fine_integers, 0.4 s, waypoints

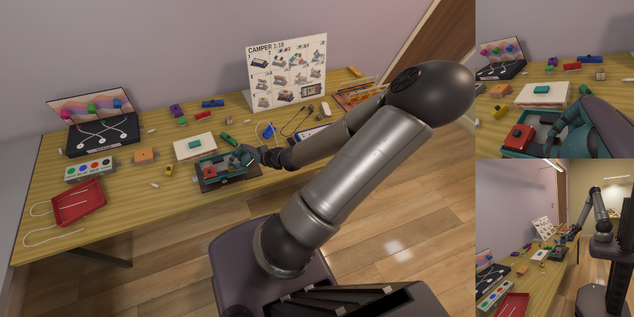R 394 25 92, 1 76 -65, 100 -2 -1, 1, tips 16 35 124, 16 56 126, 7 45 63, -10 43 56, -22 42 51. Base. Camera 8 130 732, 52 -18 -83, -32 -95 0
39363,2510,9243,-17286,-16885,-7897,123,1559,3450,12435,1626,5631,12596,668,4516,6273,-1016,4276,5593,-2206,4220,5083,0,0,0

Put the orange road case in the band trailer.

39173,2473,8303,-17292,-16886,-7895,0,1773,4621,12113,1806,4465,12157,664,4524,6326,-1063,4228,5655,-2151,4170,5115,-16,23,0
